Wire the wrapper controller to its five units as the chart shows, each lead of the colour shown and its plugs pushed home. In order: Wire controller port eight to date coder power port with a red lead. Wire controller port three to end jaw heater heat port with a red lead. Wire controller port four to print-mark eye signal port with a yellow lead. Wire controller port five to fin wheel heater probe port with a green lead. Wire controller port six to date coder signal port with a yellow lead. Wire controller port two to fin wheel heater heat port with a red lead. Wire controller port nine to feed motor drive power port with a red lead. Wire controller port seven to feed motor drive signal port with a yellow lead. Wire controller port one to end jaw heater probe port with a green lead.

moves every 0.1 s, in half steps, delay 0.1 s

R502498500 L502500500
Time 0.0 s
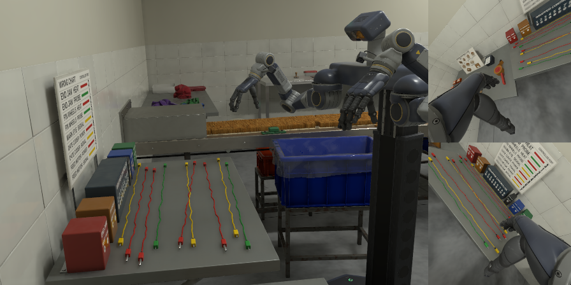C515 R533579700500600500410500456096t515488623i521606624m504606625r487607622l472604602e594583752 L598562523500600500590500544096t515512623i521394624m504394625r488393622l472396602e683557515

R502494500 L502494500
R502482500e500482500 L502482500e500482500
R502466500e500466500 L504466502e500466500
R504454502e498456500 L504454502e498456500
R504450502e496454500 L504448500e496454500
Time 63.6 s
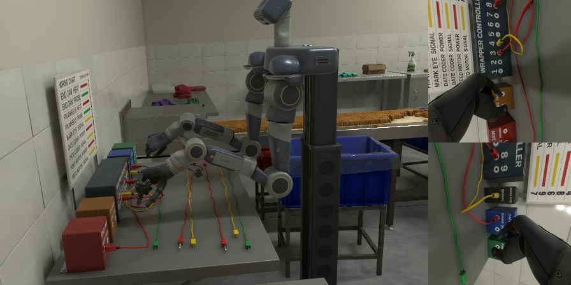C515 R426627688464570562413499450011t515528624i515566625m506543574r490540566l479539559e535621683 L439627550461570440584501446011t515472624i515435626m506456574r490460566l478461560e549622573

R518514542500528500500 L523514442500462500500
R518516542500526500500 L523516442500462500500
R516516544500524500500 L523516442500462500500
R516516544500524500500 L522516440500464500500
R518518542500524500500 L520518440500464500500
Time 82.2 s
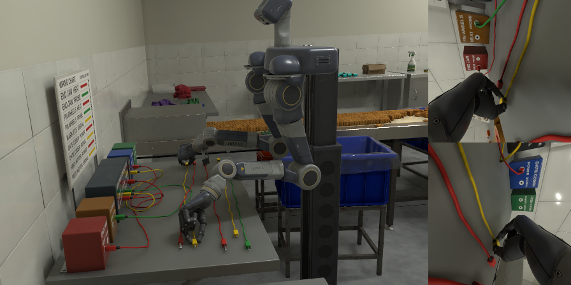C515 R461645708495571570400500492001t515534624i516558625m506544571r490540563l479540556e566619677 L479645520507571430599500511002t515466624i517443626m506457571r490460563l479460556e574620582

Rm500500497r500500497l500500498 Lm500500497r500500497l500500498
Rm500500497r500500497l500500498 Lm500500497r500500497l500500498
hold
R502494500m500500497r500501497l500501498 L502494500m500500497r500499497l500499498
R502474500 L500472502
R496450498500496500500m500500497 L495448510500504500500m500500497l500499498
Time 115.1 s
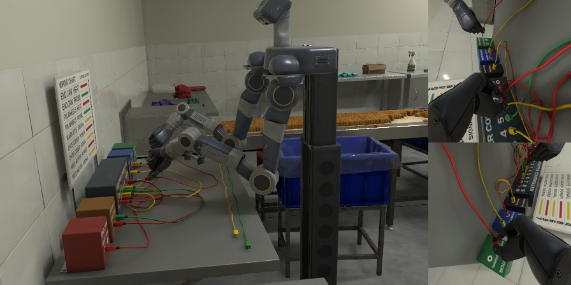C515 R422627710431568526481517403001t515535624i516559625m507545562r490542556l478542551e518616687 L433627617433571479529500404002t517465624i517442626m507455563r489457556l478458551e538620577

R494508501502478496500 L472508588502524500500t501484494
R490514503502474498500t502513496i503485494 L476510562500518500500
R486518505502472498500 L481512534500512500500
R482520502502480498500 L481518514
R480522498502492498500 L480522500502502502500
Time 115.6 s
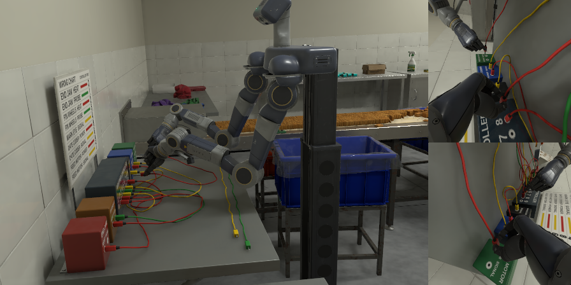C515 R418631711428569510505520402002t515535624i516558625m507545562r490542556l478542551e510612692 L425630637430571492511499401001t516465624i517442626m507455563r489457556l478458551e525616580

R486514497 L486516497
R496506496 L494508495
R500500498
hold
hold
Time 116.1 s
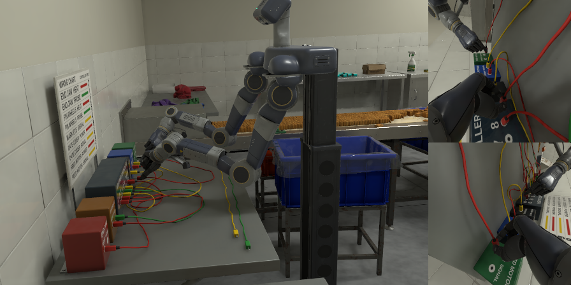C515 R415635710429570508509521403002t515535624i517558625m507545562r490542556l478542551e508610693 L422634638430571493510500401001t516465624i517442626m507455563r489457556l478458551e524615580

hold
Rt502514495i501487495
hold
R504496496 L504498496
hold
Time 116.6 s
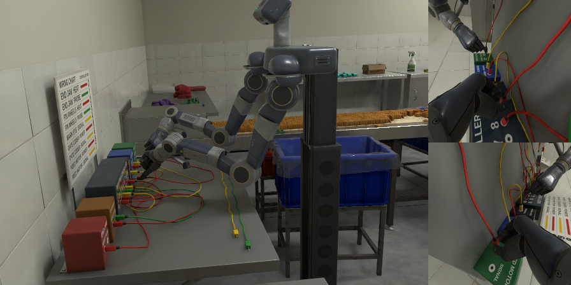C515 R415635710429570508509521403002t515535624i516558625m507545562r490542556l478542551e508610693 L422634638430571493510500400001t516465624i517442626m507455563r489457556l478458551e524615580

hold
hold
R497496494500498500500 L496498498
R491494491500496500500 L492498497500502502500
R489494493 L492498497
R488496495 L492500497
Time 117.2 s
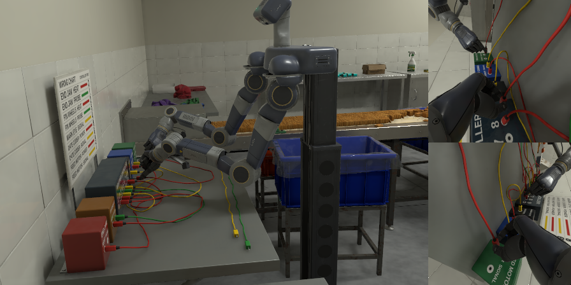C515 R414634709429570507510520403002t515535624i516558625m507545562r490542556l478542551e507610694 L421634637429570493509500400001t516465624i517442626m507455563r489457556l478458551e523615580

R486498497 L488498497
R484498497 L484496497
R482496496 L482498494
R484498497 L482498494
R488496497
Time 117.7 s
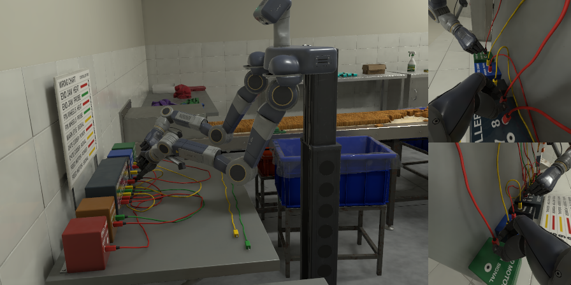C515 R410634709429570507511520403001t517535624i516558625m507545562r490542556l478542551e504607694 L417634637429570494509500400001t517465624i517442626m507455563r489457556l478458551e520613581

R490498497
L492500495
hold
hold
hold
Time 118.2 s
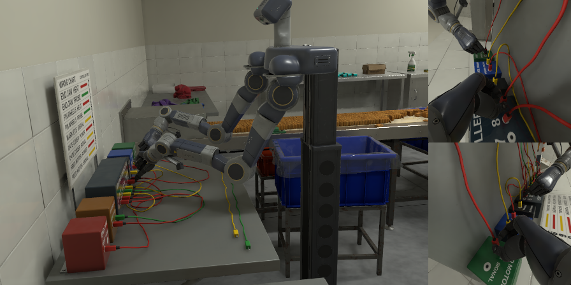C515 R408634709429570507511520403002t517535624i516558625m507545562r490542556l478542551e503607695 L416634637429570494509500400001t517465624i517442626m507455563r489457556l478458551e519613581

Rt499514495
Rt500523491i504478490m500500501 L498498496500500500500t502476491i503525489m500500501r500500501
R498498500500498500500t502533485i506469484 L496498496500502500500t504466484i506534482
R494496499t502533484i506469483 L494498495t504466483i506535481
R492498499500498500500t502533484i505468482 L492498495t504466483r500500499
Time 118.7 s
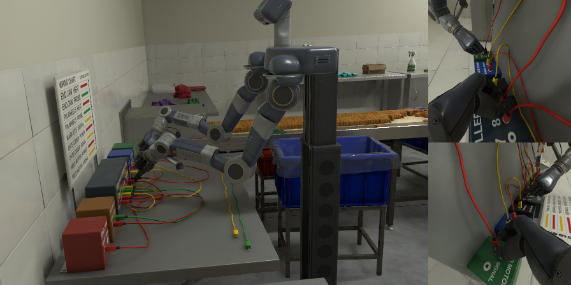C515 R408634709429570506512520403001t517536624i517558625m507545563r490542556l478542551e502606695 L416634637429571495508500400001t517464624i517442626m507455563r490457557l478458551e518612581

R488498499 L487498493500502502500m500500499
R480496498502498502500m500500499 L479498490
R472496497502494500500 L471498487502504502500
R466496499500490500500 L465498487502510502500
R466498499500496502500 L465500487500502502500
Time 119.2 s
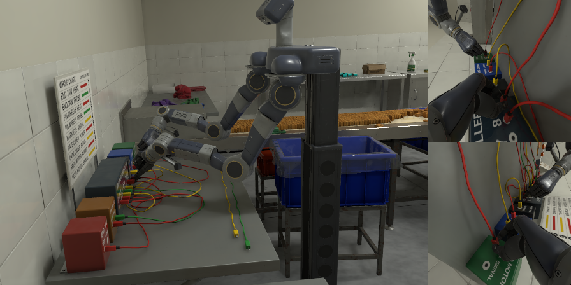C515 R407633709430572503516520403000t519536624i517558625m507545562r490542556l478542551e500604696 L415634637429571498503500400000t520464624i516443625m507455563r490457556l478458551e516611580

R470500495501512506500 L467500491500486502500
R480498494501514506500 L476502494500484500500
R486496499500502504500 L487500491500496502500
R484496501500494502500 L487500491500504502500
hold
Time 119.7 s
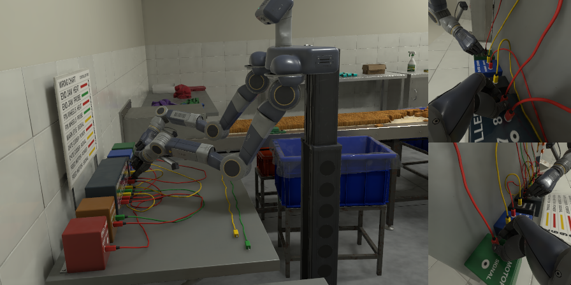C515 R405634709429571505514520403000t518536624i517558625m507545562r490542556l478542551e499603696 L412634637429571496506500400000t521464624i516443625m507455563r490457556l478458551e514610581

L485500491
hold
hold
R492496497t500517493i502483493 L493500493t499482493i504518492
R498498498t501500500i500499500 L497500494t501500500i500501500
R500496498t500499500i500501500 L500500496t500501500i499499500
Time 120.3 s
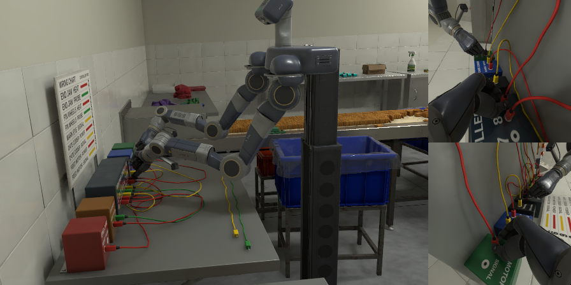C515 R405634709429571504515520403001t518535624i516558625m507545562r490542556l478542551e499603697 L412633637429571497505500400001t522465624i519442626m507455563r490457556l478458551e514610581

R502496498t500498500i500503500 L504500498t499503500i497498500
R504496498500500500500t499497500i500503500 L504496498t499504500i499498499
R508490497t499497500i500503500 L508490499t498506500i499495499m500500502r500501502l500501501
R518474496500504500500i500501500 L518474496502498502500t496505500m500501507r501503503l501502505
R529464493500510502500t499497500i500501500m500499505r500498503l501498502 L529462491500496500500t495502500m500501505r500502506l500501503
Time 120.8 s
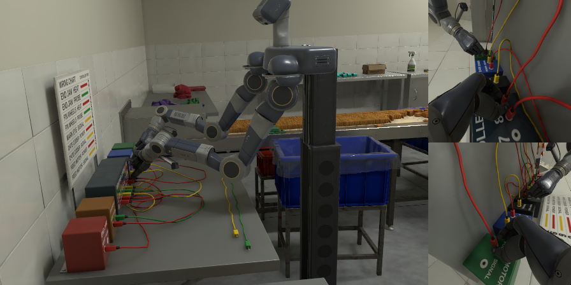C515 R405632708429570505514520403008t518531624i516563625m507545562r490542556l478542551e499604696 L412632637429571496506500400009t521471624i516437625m507456564r490458557l478459552e515610580

R535468495498520502500t498498500i500502500m500498507r500498506l501498506 L538468477500490500500m500502505r500501504l501502503
R534482499496528502500t497498500i499502500m499499509r500499505l500499504 L543484464500484500500t497500500m500501504l501502503
R530490501498532504500r500500503l500499502 L549492450500478500500r500500502
R528494501498532504500m500501504r500500502l500500502 L552494440500474500500r500500502
R530496501496532504500m500500502r500500502 L552496440500472500500m499500502r500500502l500500502
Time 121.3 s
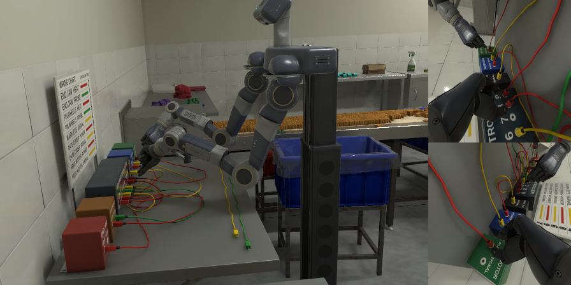C515 R414627709430569520491518402010t516528624i515565625m506543572r490541562l479539556e508611691 L424626627430570486520500402011t515472624i515434625m507458571r490460563l479462557e525616578

R532496501496534504500m500500502r500500502l500500502 L551496442500474500500r500500502
R532494503498536504500r500500502l500500502 L551496444500474500500m500499502r500500502
R530494503498536504500r500500502 L549496444500474500500r500500502l500499501
R530496503498536504500r500500502 L547496450498476500500m500499501
R532496503498536504500 L545496452498478498500
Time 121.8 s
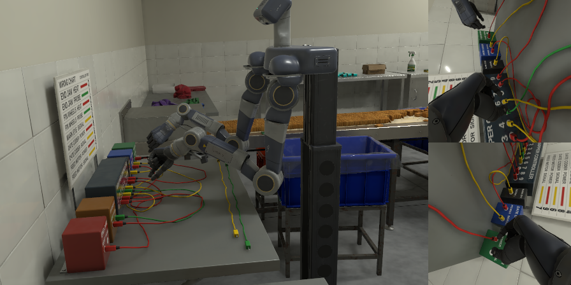C515 R422625710438568540458514410011t515528624i515565625m506543574r490540565l478539559e521618684 L438625611436570470543501410011t515472624i515434625m507457574r490460566l478461559e542621576

R534496503496536504500 L543496452500478498500
R536498503495536506500 L545496448500478500500
R540498504498536504500 L549496446500476500500
R544498504498536504500 L553496443498472500500
R548500506496536504500 L558498437498470500500
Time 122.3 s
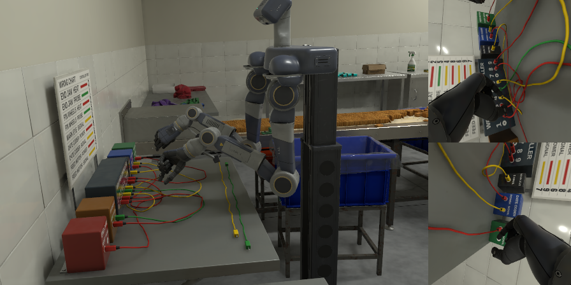C515 R433625712453568557429509430011t515528624i515565625m506543574r490540566l478539559e535621680 L451624596444571456562501422011t515472624i515434625m506457574r490460566l478461560e556622574

R554502507496534504500 L562502431500470500500
R558504507498532504500 L567506428500468500500
R562506508498530504500 L569508428500466500500
R564508508498526502500 L567510428498466500500
R568510508498522502500 L567512430498468498500
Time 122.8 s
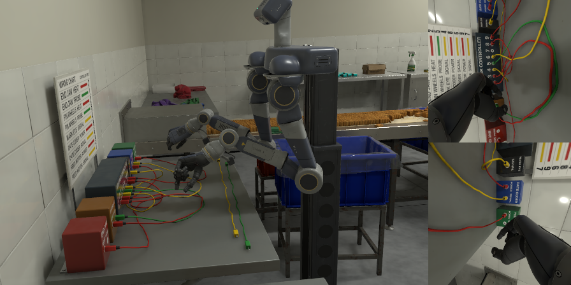C515 R449626715469568566411504455011t515528624i515565625m506543574r490540566l478539559e551622679 L469626576460571442583501444011t515472624i515434625m506457574r490460566l478461560e576619572

R576512509498520502500 L569514430500468498500
R583514512498520502500 L569516430500468500500
R587516514498520502500 L569516430498468500500
R587516512498520500500 L569514430498468500500
R587516512498520500500 L569514428500468500500
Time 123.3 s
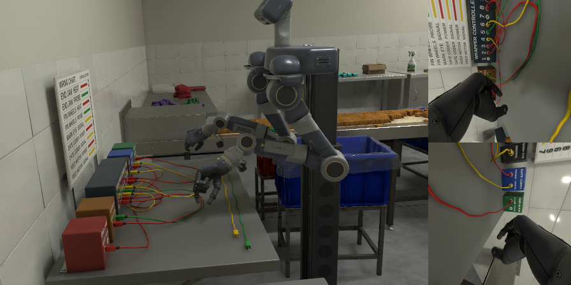C515 R471630718482569570404502473011t515528624i515565625m506543574r490540566l478539559e574617678 L488630556480571432596500472011t515472624i515434625m506457574r490460566l478461560e596610575

R587516512500520502500 L569516428500468500500
R585516512500520502500 L567516430500468500500
R579514511498518502500 L562514433500470500500
R561512510498514500500 L549512446498476498500
R542510506500510500500 L533508465498484498500
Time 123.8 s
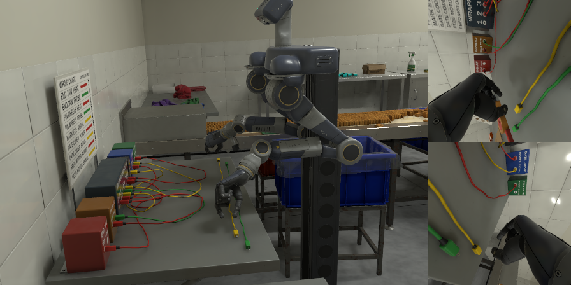C515 R495634721493570571400500491011t515528624i515565625m506543574r490540566l478539559e597602670 L507634536501571430600500501011t515472624i515434625m506457574r490460566l478461560e609599583

R524506504500506500500e517480489 L518504482500490500500
R512504503e510492505 L507502491
Re503498506
hold
L500500500
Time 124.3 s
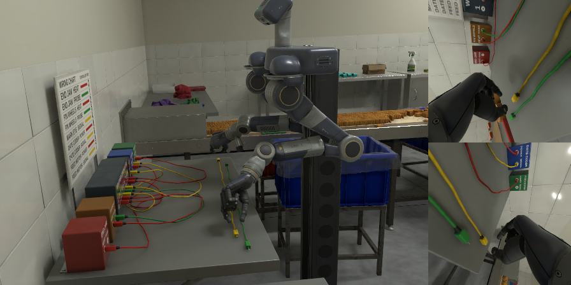C515 R499636722496571571400499494011t515528624i515565625m506543574r490540566l478539559e602596667 L511635532505571430600500507011t515472624i515434625m506457574r490460566l478461560e610598586

hold
hold
hold
L498500502
R498502502
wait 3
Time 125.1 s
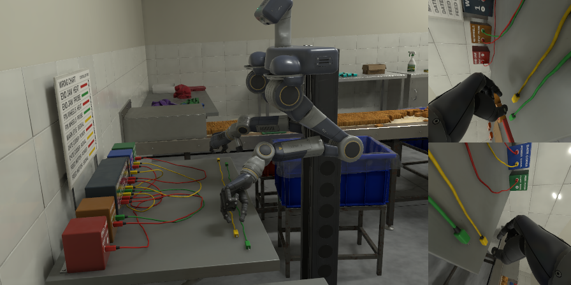C515 R499636722496571571400500494011t515528624i515565625m506543574r490540566l478539559e601597668 L511635533505571430600500507011t515472624i515434625m506457574r490460566l478461560e610598586

R500518500 L500520502
R500534498 L498540502
R498536498e496504502 L498542500
R498532500e497504506 L498534500
R500522500 L500522502
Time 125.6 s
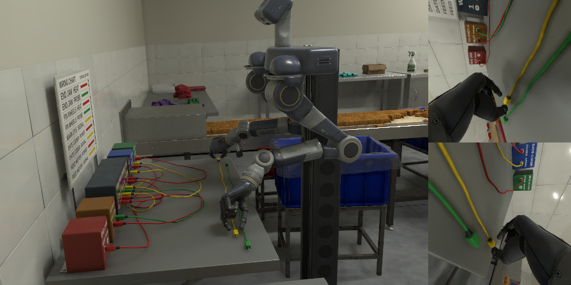C515 R499643722496571571400500494011t515528624i515565625m506543574r490540566l478539559e601597667 L510643533505571430600500507011t515472624i515434625m506457574r490460566l478461560e609598587

R500510500 L502510500
hold
L500502500
R500500500
hold
Rt500503500i500498500 Lt500496500i500503500
Rt500504500i500497500 Li500504500
